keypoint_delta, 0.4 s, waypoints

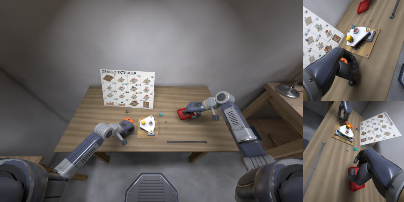R 252 606 370, 0 100 0, -94 0 34, 10, tips 17 29 107, 18 65 108, 6 43 74, -10 40 66, -21 39 60. L -149 694 298, 0 100 0, -61 0 -79, 17, tips 15 -30 124, 24 -62 125, 6 -61 125, -9 -40 59, -21 -40 54. Base. Head 0 50. Camera 733, 0 77 64, 100 0 0

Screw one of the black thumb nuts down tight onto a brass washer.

Rt500500500i500500500m500500500r500500500l501500500 L551437502510500512491500488t501489497i499506498m500505498r499498497l500499499 B500500500
